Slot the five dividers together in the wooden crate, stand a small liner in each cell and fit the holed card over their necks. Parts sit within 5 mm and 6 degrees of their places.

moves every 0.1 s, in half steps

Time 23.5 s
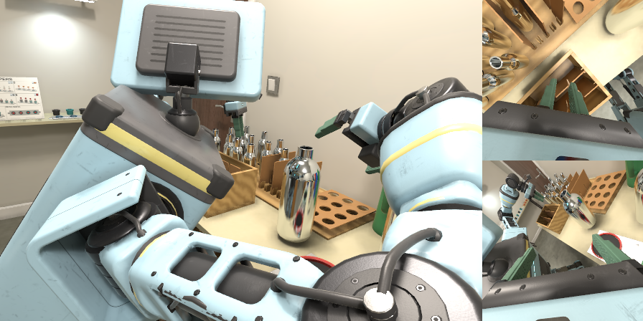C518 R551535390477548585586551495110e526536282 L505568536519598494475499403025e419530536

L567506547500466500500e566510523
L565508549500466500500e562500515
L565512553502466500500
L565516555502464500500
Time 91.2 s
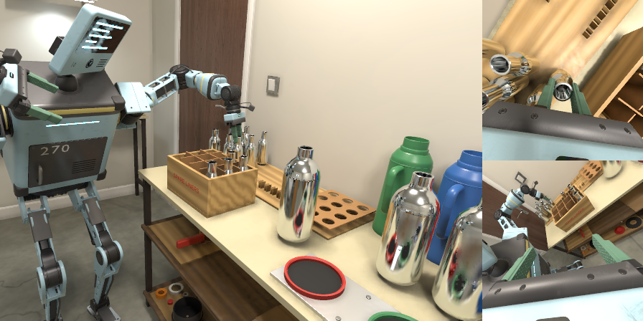C518 R385535449558548566543551425110e281536410 L502587593522597488453500412030e427526643

L492404474500510498500
L486392456500520500500e504480486
L482390442500530500500e514480480
L478398428500534500500e522482474
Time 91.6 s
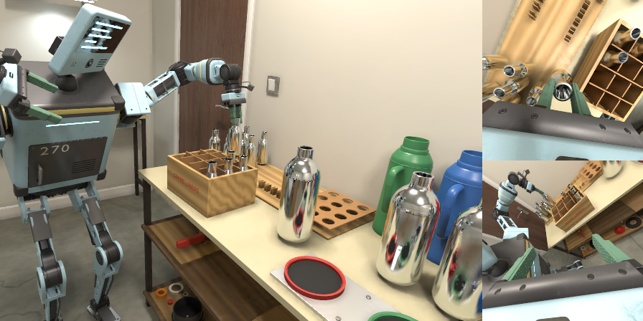C518 R384535449558548566543550425110e281535410 L499564583520597485439500421030e428521640

L476406420498534500500e528476464
L474412412498536500500e524464456
L470422402500536498500e520454446
L468436394500536498500e518450438
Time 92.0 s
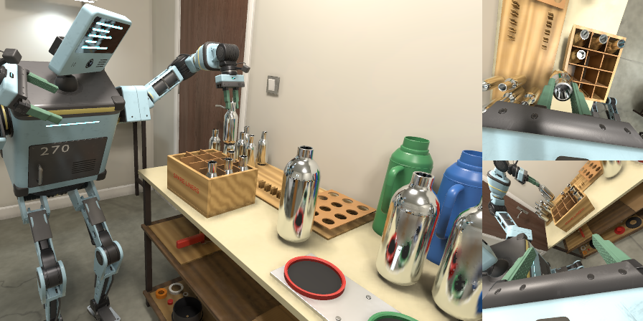C518 R384535449558548566543551425110e281536410 L493546562515597480420501440030e433514630

L468456386498538500500e518454436
L466478380498538500500e520460432
L468506382498536500500e524472434
L470530390498534500500e526482440
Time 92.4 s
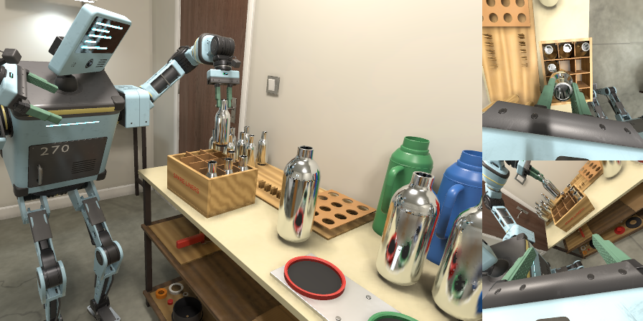C518 R384535449558548566543551425110e281536410 L486544537508597477406500465030e437505614

L480546424498522498500
L490552460
L496538486
L498518496
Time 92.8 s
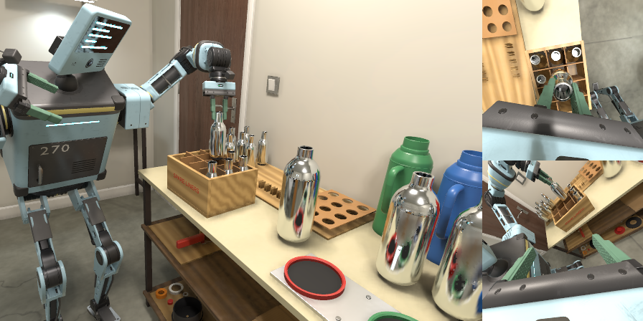C518 R384535449558548566543551425110e281535410 L483553528508597475404500471030e441505609

hold
hold
hold
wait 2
L502526498
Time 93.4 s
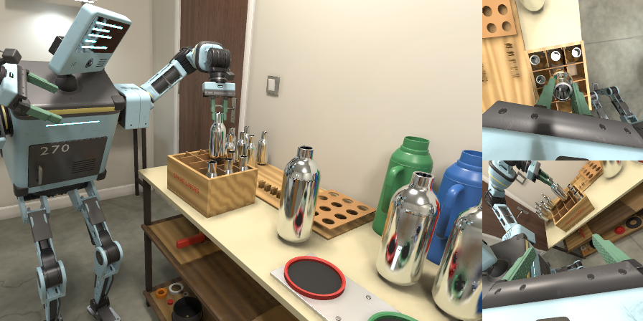C518 R384535449558548566543551425110e280535410 L483554528508597475404500471030e441505609

L502558498
L500588498500500502500
L500602500e520526504
L500608500e520524500
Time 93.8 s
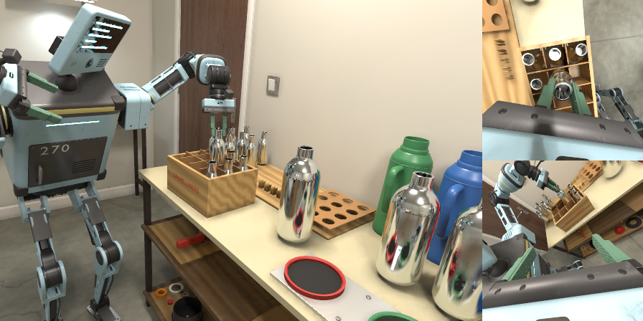C518 R384535449558548566543551425110e280535410 L483571528507597475404500471030e445510610

L500600500
L498582502
L498560502
L500536500
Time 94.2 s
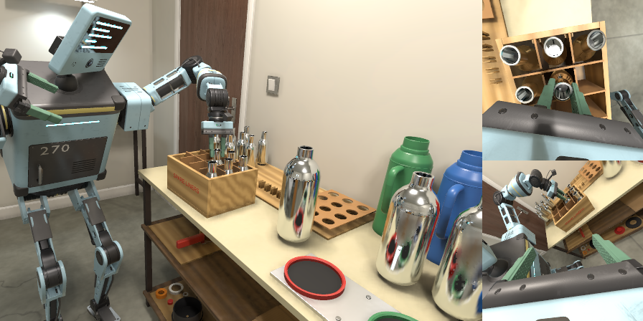C518 R384535449558548566543551425110e280535410 L483590528507597475404500471030e449514610

L500518500
L500506500
hold
hold
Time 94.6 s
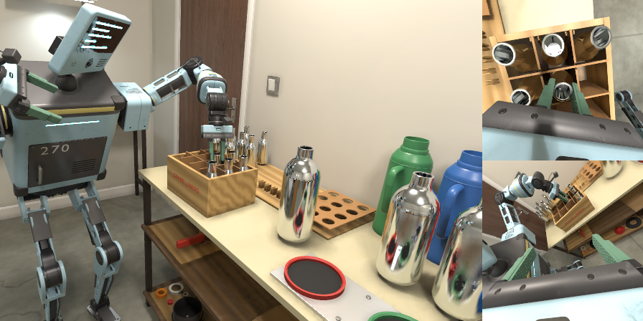C518 R384535449558548566543551425110e280535410 L483592528507597475404500471030e450515609

L500502500500500500518
hold
hold
hold
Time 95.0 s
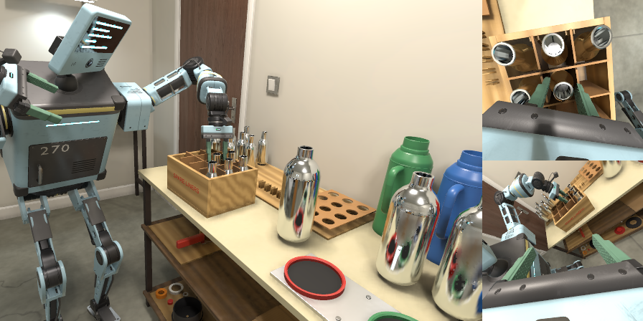C518 R384535449558548566543551425110e280535410 L483592528507597475404500471048e450515609

L502482504
L504450512
L514430536500496500500
L530430572500486498500e468504556
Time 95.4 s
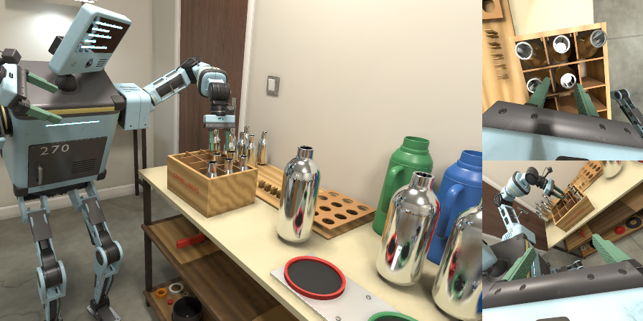C518 R384535449558548566543551425110e280535410 L486581534508597475405500469048e447515614

L544444598498480498500e464518570
L550464612498478498500e466532574
L552478620498474498500e466534568
L552486622498472498500e462526558
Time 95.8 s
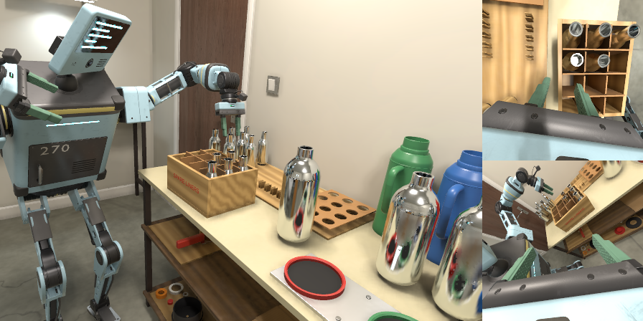C518 R384535449558548566543551425110e280535410 L497573558514596475412500452048e439521629

L552490622498472498500e462518546
L552492624498470498500e462508538
L552494626498470498500e466502530
L552498626498470498500e472502522
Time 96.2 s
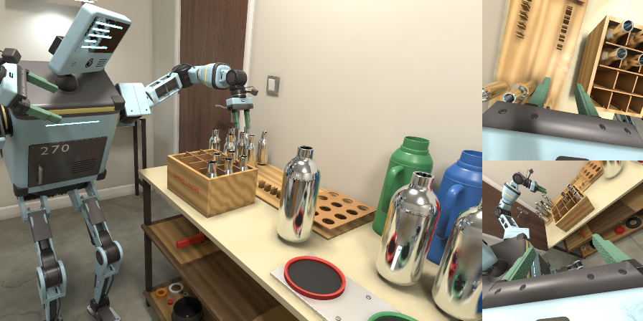C518 R384535449558548566543550425110e280535410 L508572585521595476425500434048e431524638

L550502624498468498500
L550504626498466498500
L544516608500472498500
L532534580500482498500
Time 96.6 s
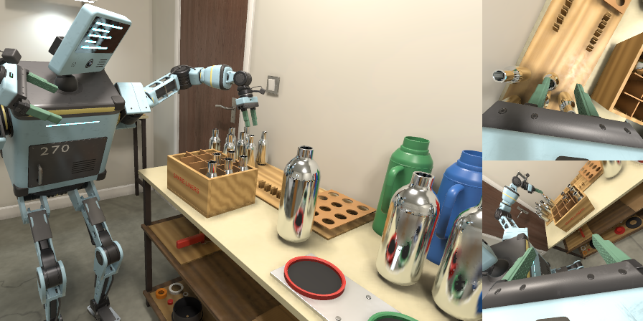C518 R384535449558548566543550425110e281536410 L517574609527594479440499420048e428526642

L520534548500490498500
L508518520
L502504504
hold
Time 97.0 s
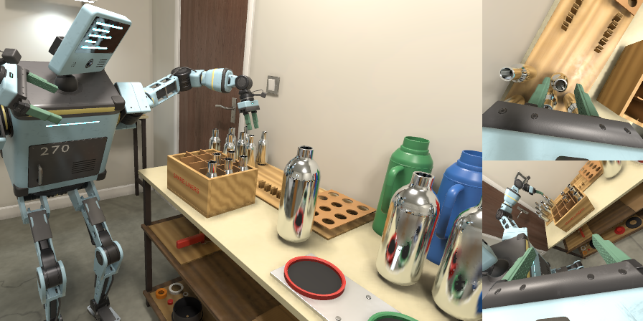C518 R384535449558548566543551425110e281536410 L519578614528594480443499418048e429528642

hold
L500528500502500500500
L500554500
L500564500
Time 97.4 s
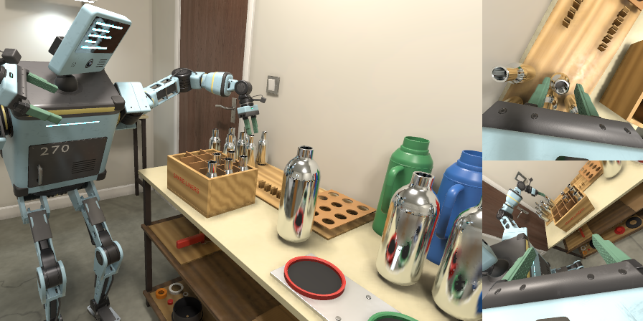C518 R384535449558548566543551425110e281536410 L519585614528594481443500418048e429529643

L500560500
L500540500
L500518500500500500472
hold
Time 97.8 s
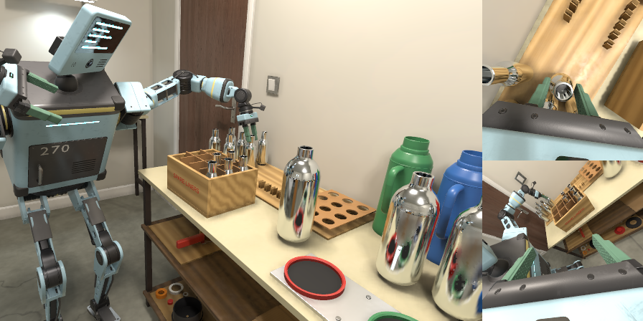C518 R384535449558548566543551425110e281536410 L519592614528594480443500418047e429531643

hold
hold
L500494500
L496464496
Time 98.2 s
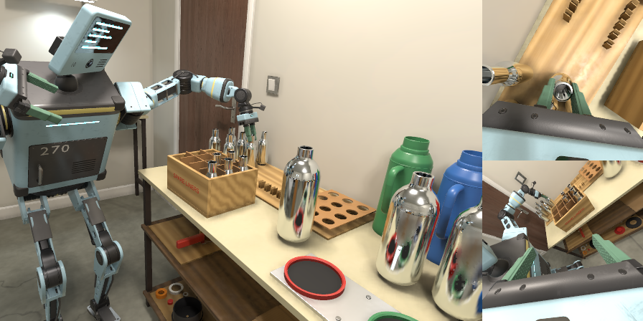C518 R384535449558548566543551425110e281536410 L519591614528594480442500418030e429531643

L492432486500504500500e490474494
L480410460500516500500
L466404434500532500500
L456410414500542498500
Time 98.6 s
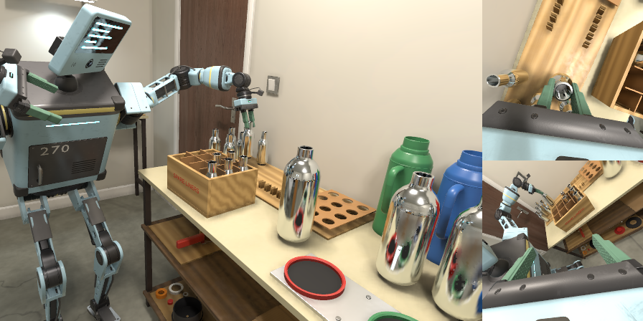C518 R384535449558548566543551425110e281536410 L513572603524594476430500429030e428526642

L452422404500544498500
L448430398500546500500
L448434396500546502500e520486478
L446436396498544500500e522478472
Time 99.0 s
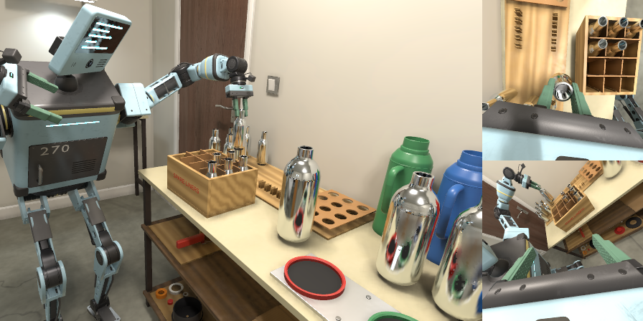C518 R384535449558548566543550425110e281536410 L502557580515594470410501457030e431523639

L446440394498542500500e522474466
L444442392498544500500e524466458
L444450390498542500500e520458452
L442456388498542500500e518454444
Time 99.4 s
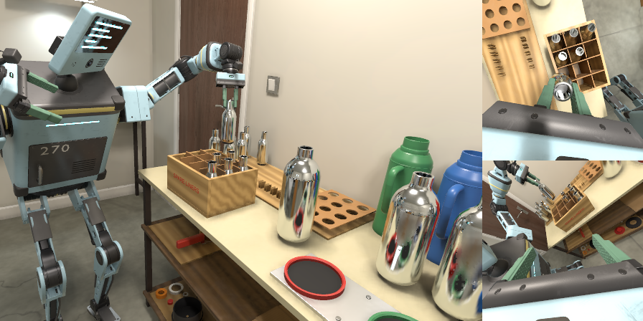C518 R384535449558548566543551425110e281535410 L490545557504594467401500487030e435516630

L442464386500542500500e516454438
L442476382498540500500e516454432
L442490382498540500500e516460430
L442514386498538500500e524478432
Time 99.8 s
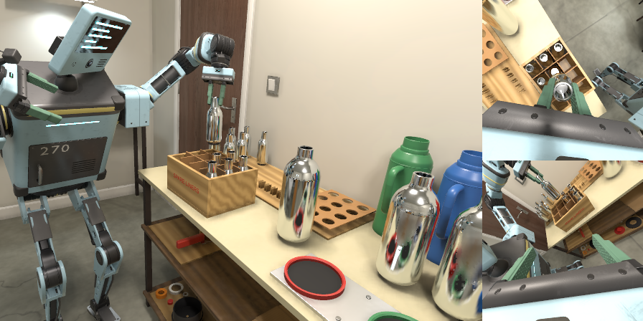C518 R384535449558548566543551425110e281535410 L477541531494594467402500519030e438506615

L448534396498534500500e534498440
L466552426498522500500
L484558462
L494540486
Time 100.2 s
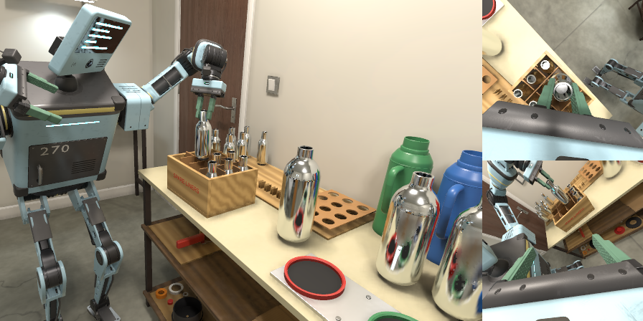C518 R384535449558548566543551425110e281536410 L470552518489594468405500532030e444506606

L500518496
hold
L500502500
hold
hold
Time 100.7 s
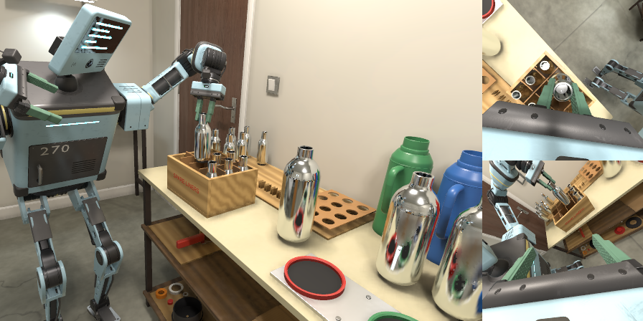C518 R384535449558548566543551425110e281536410 L470553517489594467405500531030e444507606

L498528498
L498560494
L498588494
L500602498
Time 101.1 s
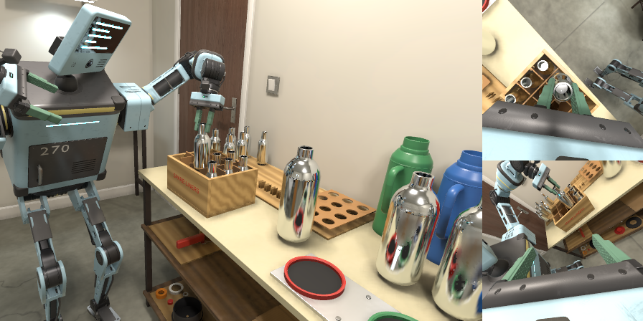C518 R384535449558548566543551425110e281536410 L469565516490594467405500531030e447510606

L500608502e522528500
L498602502e520524494
L498582500e516520492
L500558500e512514492
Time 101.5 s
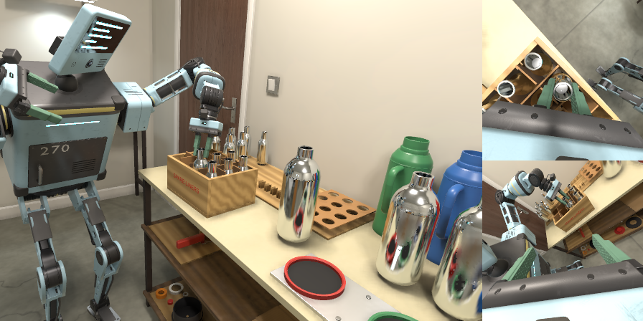C518 R384535449558548566543551425110e281536410 L469587517489594467405500531030e452516606

L500536500
L500518500
L500506502
L500502502
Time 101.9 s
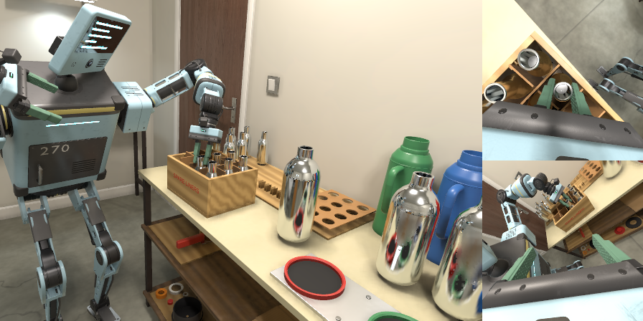C518 R384535449558548566543551425110e281535410 L469592517489594467405500531030e453517605

hold
hold
L500502500502500500518
hold
hold
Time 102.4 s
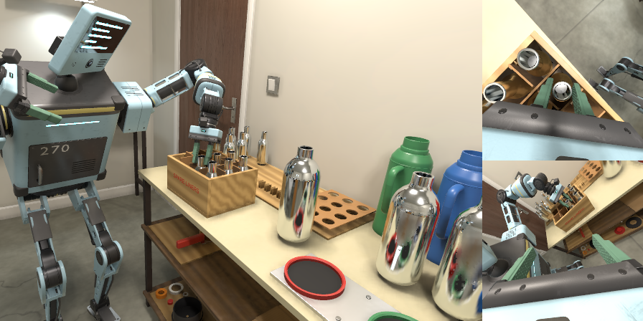C518 R384535449558548566543551425110e281536410 L469592517489594468405500531044e453517605

L502500500500500500500
L502484504
L504454510
L512434530500492500500
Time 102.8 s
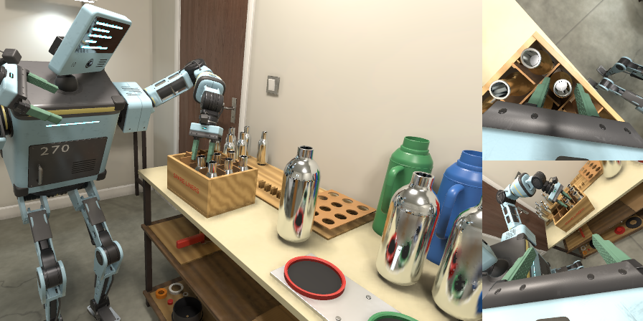C518 R384535449558548566543551425110e281536410 L470588518489594468405500531048e452517607

L524434562502480502500
L536446590506470502500e464510572
L542464606506464502500e462520576
L544478614506462502500e462530576
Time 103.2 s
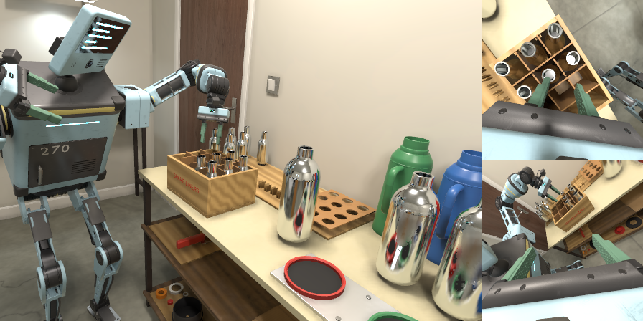C518 R384535449558548566543551425110e281536410 L477576535495595468401499511048e445519622

L542484616508462502500e460528568
L540486618508462500500e454514558
L536486618508462500500e446498550
L532488620508462502500e442486540
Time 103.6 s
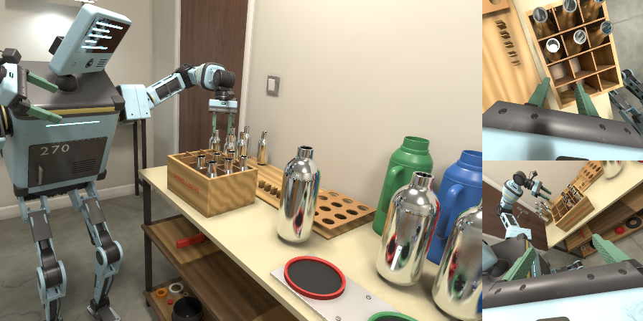C518 R384535449558548566543551425110e280535410 L485572560503596472402498483048e435523635

L530490622508460502500
L526492624508462502500
L520496626508462502500
L516500624508462500500
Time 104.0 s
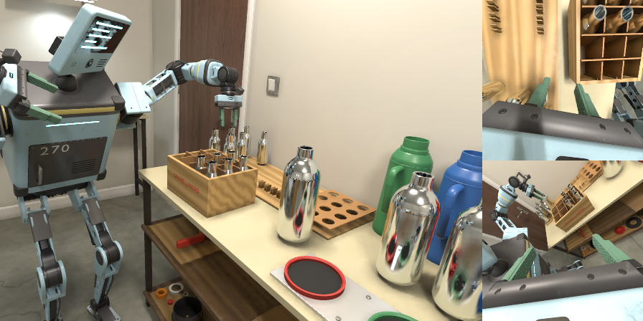C518 R384535449558548566543551425110e281536410 L491570587509597478411498455048e422520642

L512508622508464500500e450482514
L508522604506472502500
L506538568504484500500
L504538538
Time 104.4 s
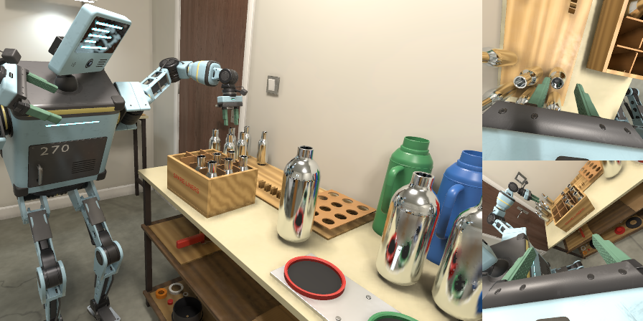C518 R384535449558548566543551425110e281536410 L493575609513598484422500438048e414519646

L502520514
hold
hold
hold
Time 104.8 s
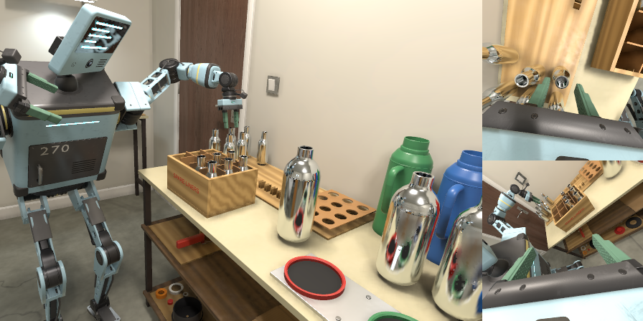C518 R384535449558548566543551425110e281536410 L493578611513598484422500437048e414520646

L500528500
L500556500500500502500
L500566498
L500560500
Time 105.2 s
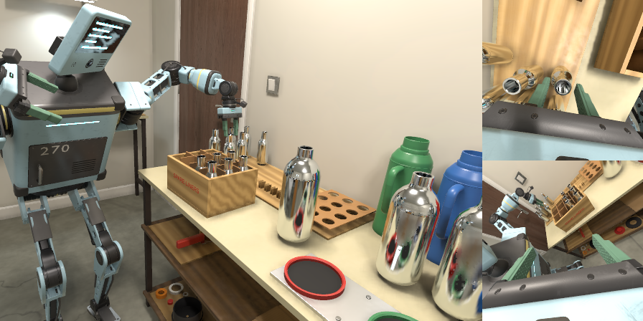C518 R384535449558548566543551425110e281536410 L493589611512598484422500437048e415522647

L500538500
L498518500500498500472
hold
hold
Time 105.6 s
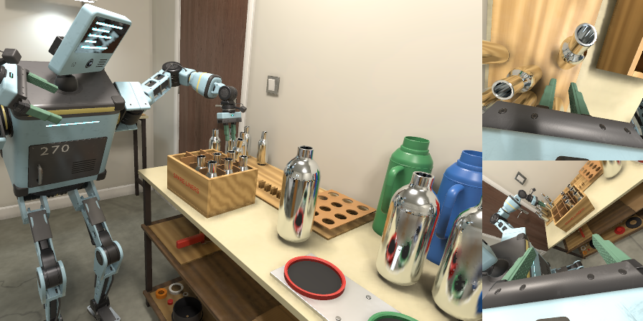C518 R384535449558548566543551425110e281536410 L493593611512598484423499437020e416523647

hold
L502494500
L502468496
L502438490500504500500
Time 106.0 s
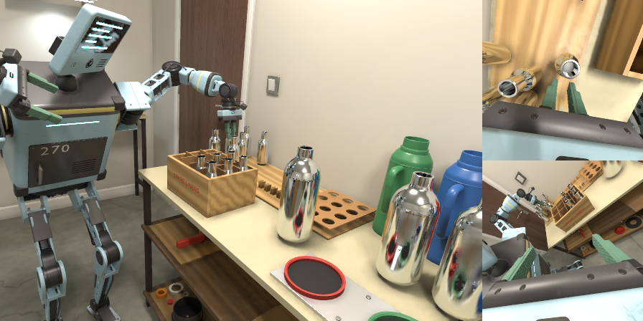C518 R384535449558548566543551425110e281536410 L493590610512598484423499437020e416523647

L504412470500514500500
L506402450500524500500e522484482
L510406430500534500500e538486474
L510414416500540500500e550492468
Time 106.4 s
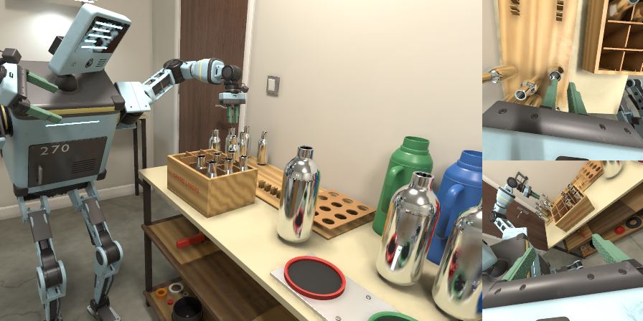C518 R384535449558548566543550425110e281535410 L495569600510598483413500451020e420520643

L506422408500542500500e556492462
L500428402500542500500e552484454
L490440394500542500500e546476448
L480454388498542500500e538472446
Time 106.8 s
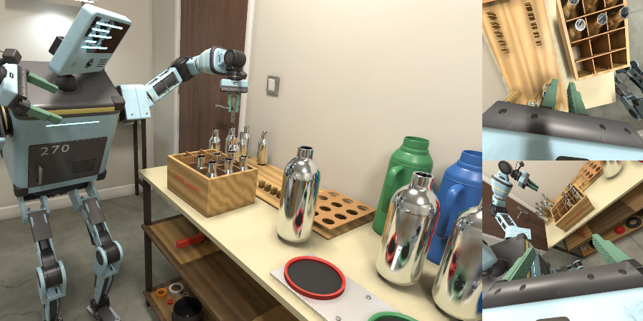C518 R384535449558548566543551425110e281536410 L494552575503598481401500484020e431516633

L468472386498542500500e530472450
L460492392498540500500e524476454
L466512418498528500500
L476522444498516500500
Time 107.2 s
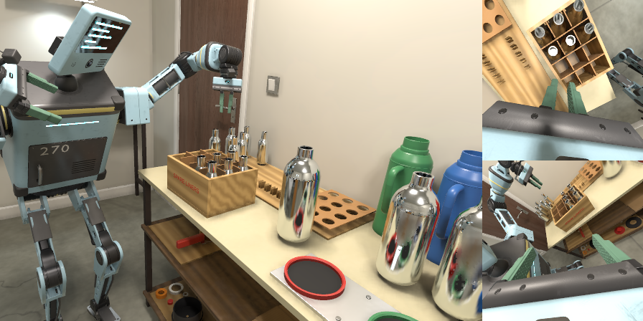C518 R384535449558548566543551425110e281536410 L487552555498598481400500509020e437511623

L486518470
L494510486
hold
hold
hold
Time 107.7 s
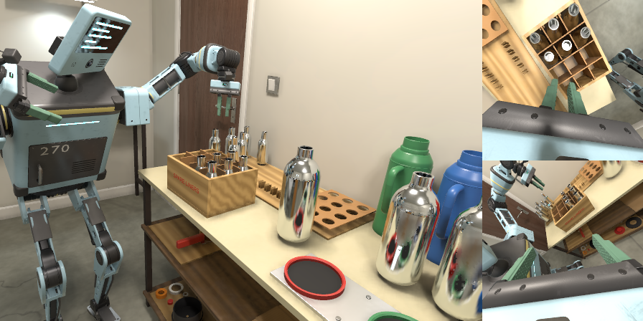C518 R384535449558548566543551425110e281536410 L485554552497598480401500511020e438510622

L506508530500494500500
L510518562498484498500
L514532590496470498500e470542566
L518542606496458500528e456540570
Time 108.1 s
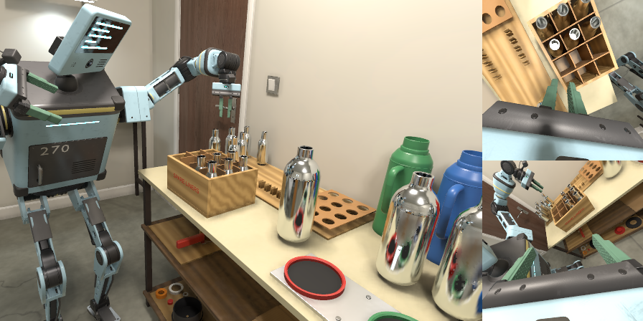C518 R384535449558548566543551425110e281536410 L487558564501598478400501498020e434517631

L522546612496454500500e450534564
L528548614496454498500e444520552
L536548614498456498500e450510536
L540548608498460500500e466508524
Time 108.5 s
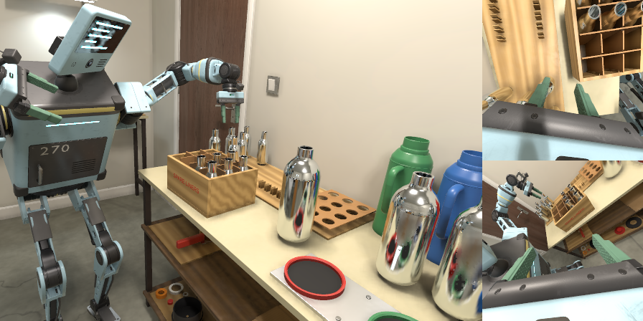C518 R384535449558548566543551425110e281536410 L492567586509597476405501469048e423522643

L536550580498470500500
L526550548500482500500
L514532522
hold
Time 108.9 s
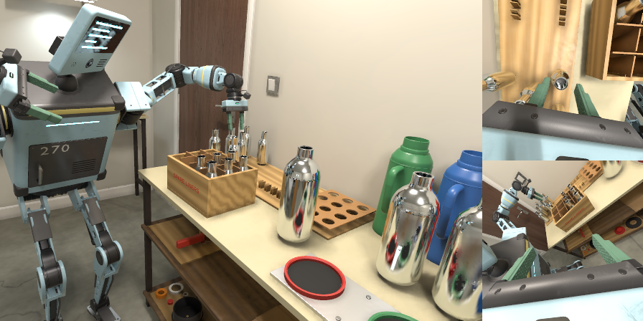C518 R384535449558548566543551425110e280535410 L499578601513596477413500451048e421525645

L500500500
hold
hold
hold
L498528500
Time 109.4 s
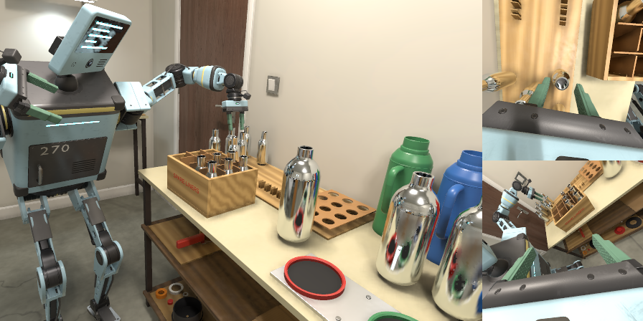C518 R384535449558548566543551425110e281535410 L499578601513596477413500451048e421525645

L498556498500498500500
L500564498
L500558500
L500540500
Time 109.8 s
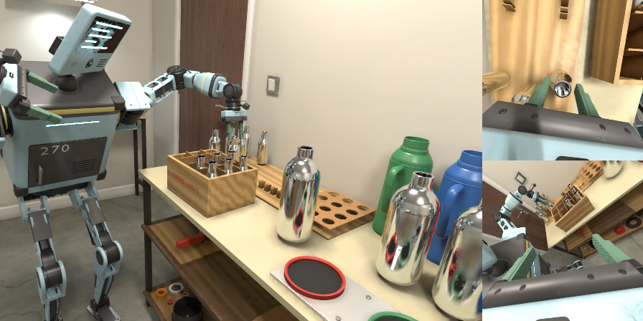C518 R384535449558548566543551425110e281535410 L499590601513596477413500450048e422527646

L500518500500500500472
hold
hold
L500500500
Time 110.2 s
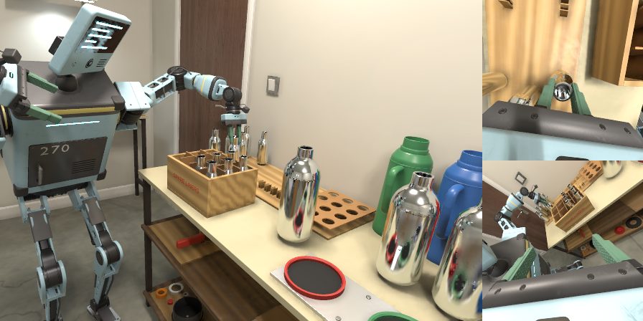C518 R384535449558548566543551425110e281535410 L499593601513596477413500450030e423528646

L500496500
L500472500
L500442500
L498412494
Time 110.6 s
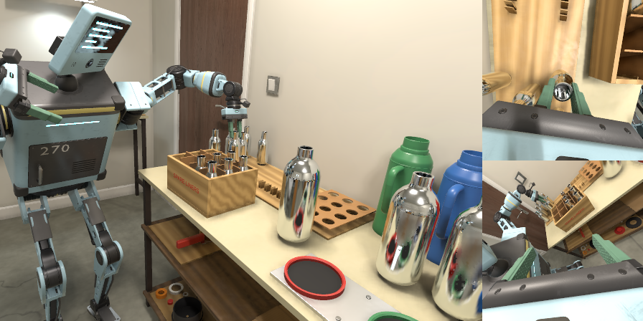C518 R384535449558548566543551425110e281535410 L499584601513597477413500450030e422527646

L498394484
L498394460500502500500e510472480
L498406436498506500500e522470470
L496420418498506500500
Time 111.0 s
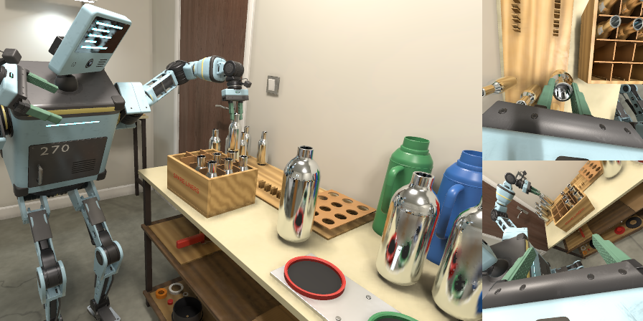C518 R384535449558548566543551425110e281535410 L498562590512596477412500453030e424521642

L492430406500506498500
L482444400500506498500
L472456396498508500500e518460456
L460472394498508500500e510458458
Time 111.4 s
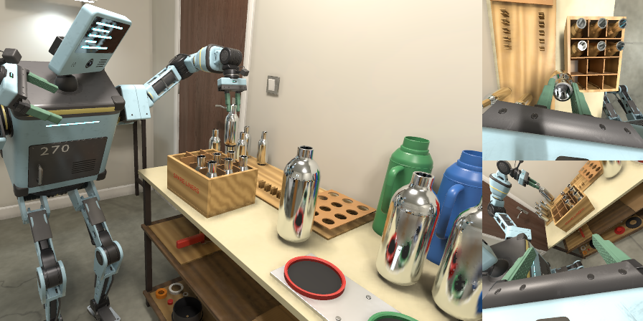C518 R384535449558548566543550425110e281535410 L495552571512597477410500456030e430513632

L454490398498506500500e506464462
L460508424498504500500
L472520450
L486516474
